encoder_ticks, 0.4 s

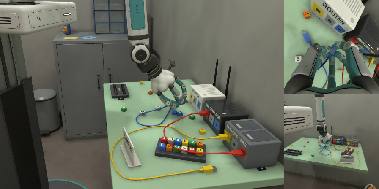R joints -15 61 113 -6 -33 104, 596 161 64, 58 21 -79, 17 -98 -14, 13, tips 0 -13 145, 22 -7 147, 9 12 145, -8 13 146, -13 -5 145. Torso joints 861. Base. Camera 658 -753 472, -20 90 -39, 97 23 1
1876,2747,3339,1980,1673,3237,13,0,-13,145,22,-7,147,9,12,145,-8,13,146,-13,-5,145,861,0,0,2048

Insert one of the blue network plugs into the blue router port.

1871,2826,3251,1951,1621,3289,0,0,-5,140,6,-2,138,1,2,137,0,1,137,0,0,137,861,0,0,2048
